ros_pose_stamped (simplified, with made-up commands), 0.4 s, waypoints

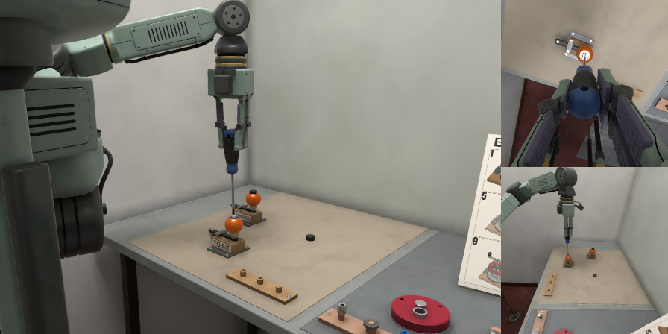R 669 24 255, 0 0 -100, 14 -99 0, 29. Camera -93 -492 409, 83 51 -22, 52 -85 0
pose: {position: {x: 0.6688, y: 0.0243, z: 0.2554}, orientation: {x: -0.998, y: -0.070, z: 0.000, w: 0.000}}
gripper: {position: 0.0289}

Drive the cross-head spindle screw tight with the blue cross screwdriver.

pose: {position: {x: 0.6698, y: 0.0214, z: 0.2560}, orientation: {x: -0.865, y: -0.502, z: 0.000, w: 0.000}}
gripper: {position: 0.0201}
